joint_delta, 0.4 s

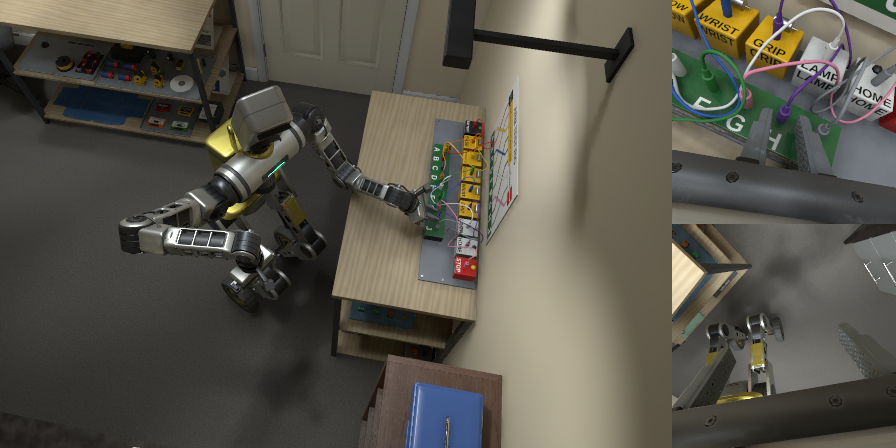R joints -7 126 31 107 -49 97 -148, 339 -318 335, 0 0 -100, 0 -100 0, 110. L joints 23 10 -7 104 -25 -92 -138, 540 338 72, 55 53 -65, 70 -72 0, 26. Torso joints 323. Base. Camera 836 -627 1634, -30 39 -87, 77 64 3

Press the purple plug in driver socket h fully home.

L427505409655386472528500 B500500500
